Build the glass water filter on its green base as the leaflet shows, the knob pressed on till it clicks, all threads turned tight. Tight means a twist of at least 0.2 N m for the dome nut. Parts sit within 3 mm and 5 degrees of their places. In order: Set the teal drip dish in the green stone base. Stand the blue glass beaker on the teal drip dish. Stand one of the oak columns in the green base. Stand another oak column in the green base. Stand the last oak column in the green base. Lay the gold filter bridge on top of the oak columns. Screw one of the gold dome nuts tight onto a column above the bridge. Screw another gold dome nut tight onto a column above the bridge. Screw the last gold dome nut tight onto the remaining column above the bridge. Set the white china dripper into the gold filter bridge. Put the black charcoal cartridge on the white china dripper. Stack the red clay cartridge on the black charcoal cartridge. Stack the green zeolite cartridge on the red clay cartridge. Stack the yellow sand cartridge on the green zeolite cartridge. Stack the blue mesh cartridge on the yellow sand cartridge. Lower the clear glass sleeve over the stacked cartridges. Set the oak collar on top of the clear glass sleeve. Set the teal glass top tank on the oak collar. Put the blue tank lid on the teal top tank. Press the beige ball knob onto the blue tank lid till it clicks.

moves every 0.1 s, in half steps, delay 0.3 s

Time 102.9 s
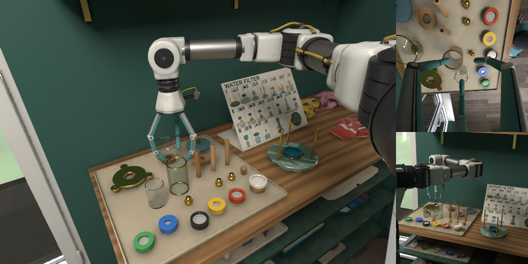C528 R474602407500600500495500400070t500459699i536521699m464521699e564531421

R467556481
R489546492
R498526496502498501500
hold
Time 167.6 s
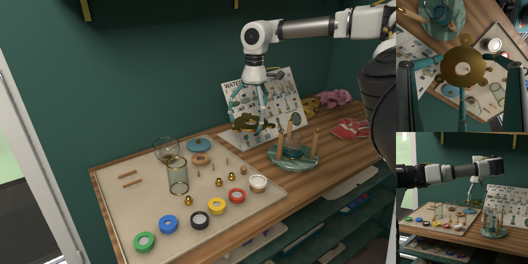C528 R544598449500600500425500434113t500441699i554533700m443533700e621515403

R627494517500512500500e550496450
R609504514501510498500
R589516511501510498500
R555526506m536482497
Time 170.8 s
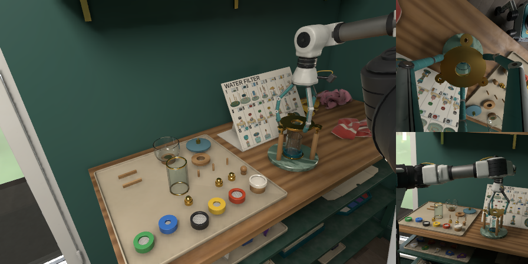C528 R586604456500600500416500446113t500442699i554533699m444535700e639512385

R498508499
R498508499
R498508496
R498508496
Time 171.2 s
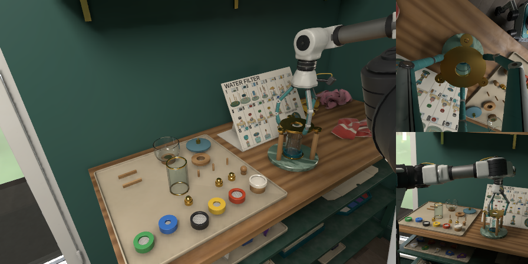C528 R586607456500600500416500446113t500442699i554534699m443535700e639513386

R498496499
hold
hold
R498496496
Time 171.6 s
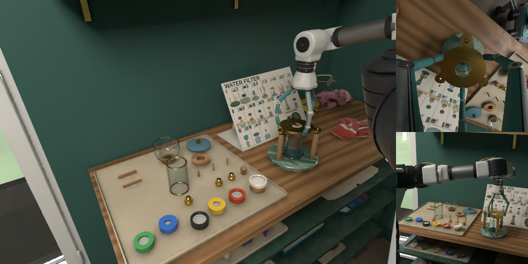C528 R586608456500600500416500446113t500442699i554534699m443535700e639513386

hold
hold
hold
R500494497
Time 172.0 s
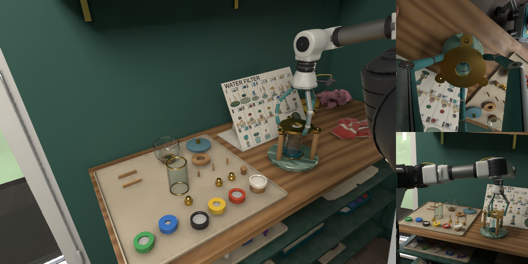C528 R586607456500600500416500446113t500442699i554534699m443535700e639513386

R500492497
R500490497
hold
R498496499
R498502499
R497506498
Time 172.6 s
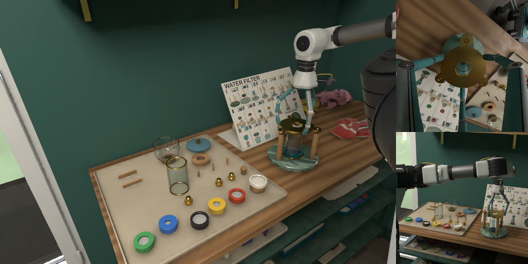C528 R586607456500600500416500446113t500442699i554534699m443535699e639513386

R498506496
R498506496t500522499m537483498
R498508499
R497506498
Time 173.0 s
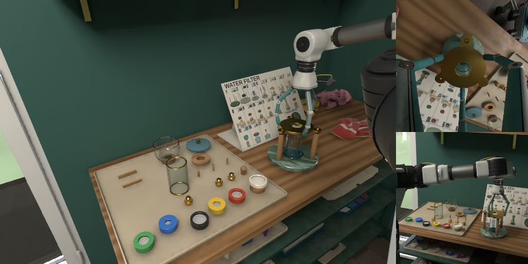C528 R586608456500600500416500446113t500442699i554534699m443535699e639513386

hold
Rm538482497
hold
hold
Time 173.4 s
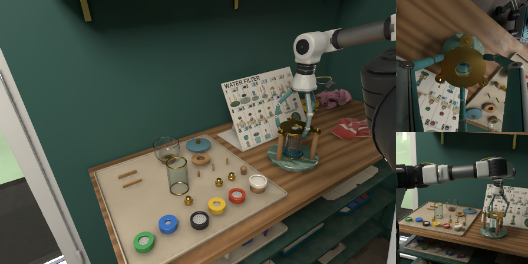C528 R586609456500600500416500446113t500442699i554534699m443535700e638513386

R498498499t500514499i476489499m525489499
Rt500503500i494497500m506497500
Rt500499500i501500500m499500500
Rt500499500i501501500m499501500
Rt500498500i501501500m499501500
Rt500498500i501501500m498501500
Rt500491500i505503500m494503500
Rt500488500i507503500m492503500
Rt500491500i505501500m495501500
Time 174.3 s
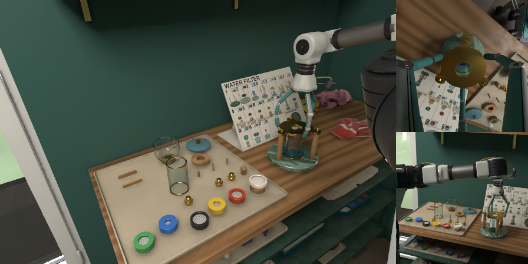C528 R586609456500600500416500446119t500439699i557535699m441537699e638513386

Ri501499500m499499500
Rm502498500
Rm503498500
Rm503498500
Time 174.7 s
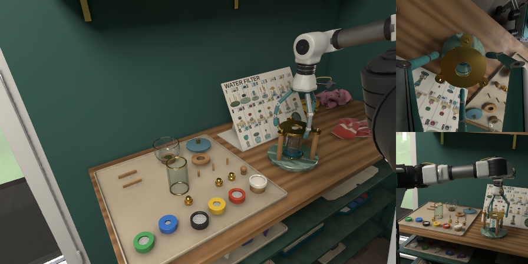C528 R586609456500600500416500446134t500428699i562537699m435538699e638513386

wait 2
R498476496500496500500t500506500i496497500m503498500
R495456496500492500500t500511500i491494500m508495500
R486444492500482500500t500514500i489493500m511494500
R474448485500474500500t500513500i489493500m511494500e492496507
R458462479500468500500t500513500i489493500m511494500e492504511
R447476474500466500500t500513500i489493500m510494500
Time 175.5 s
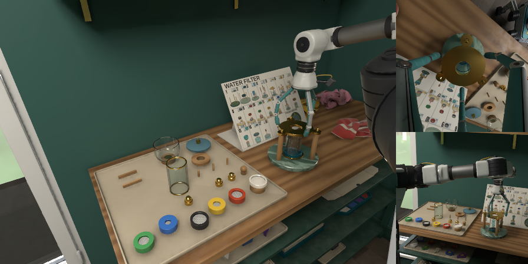C528 R586606456500600500417500444122t500434699i558534699m441535699e639512386

R441488472500466500500t500513500i489494500m510494500
R441496469500466500500t500512500i489494500m510494500
R440498470500468500500t500512500i490494500m510494500
R440500470500468500500t500511500i490494500m510494500
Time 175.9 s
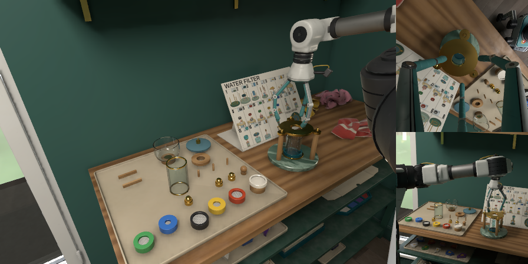C528 R580599453499600500428500431089t500451699i544525699m455527699e638511386

R438502469500466500500t500511500i490494500m510494500
R438504469500466500500t500504500i491495500m510494500e477516528
R440506470500466500500t500504500i496498500m504497500
R441508472500466500500i498499500m504497500
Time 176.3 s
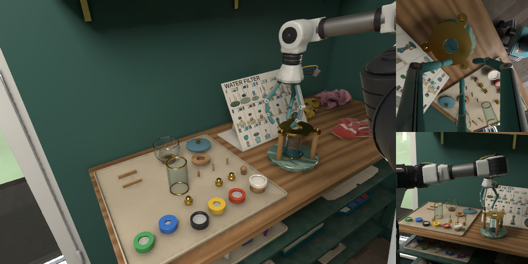C528 R569599449500600500443500418059t500467699i531518699m467519699e636511389

R443510470500468500500t500504499i496498499m504498499
R441512469500468500500t500511497i486492496m514492496
R443516470500466500500t500501500i498499500m503499499
R443518473500466500500t500496502i504502502m497502502
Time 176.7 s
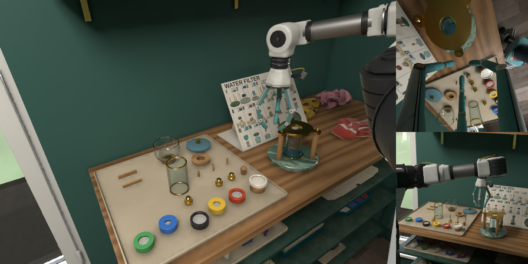C528 R559601444500600500462500408042t500474699i523513699m475514699e632513393

R444520471500466500500m493504503
R446522472500468500500
R446526472500468500500e466524529
R447528474500466500500
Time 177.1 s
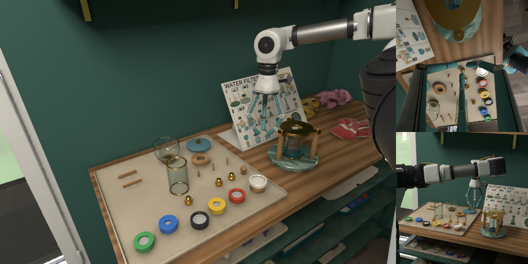C528 R549604439500600500481500402032t500477699i519511698m481511698e627514398

R447530474500466500500
R450532473500466500500
R452534474500466500500
R453536475500466503500
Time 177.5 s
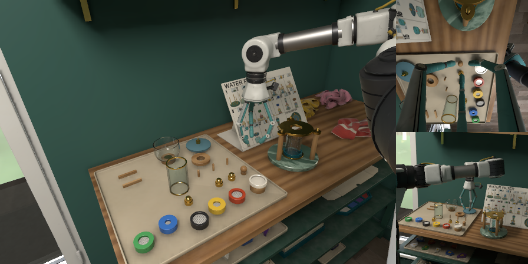C528 R539608435500600500502500400039t500474700i522513700m478513700e621518403

R455538474500468503500
R456540475500468500500
R458542476500466500500
R461542479500468500500
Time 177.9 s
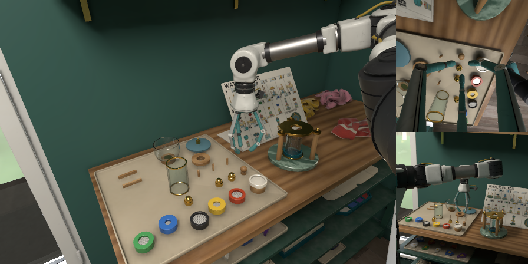C528 R530615431500600500522500403039t500474700i522513700m478513700e614520408

R472540484502474501500
R486536489502480501500
R494524495
hold
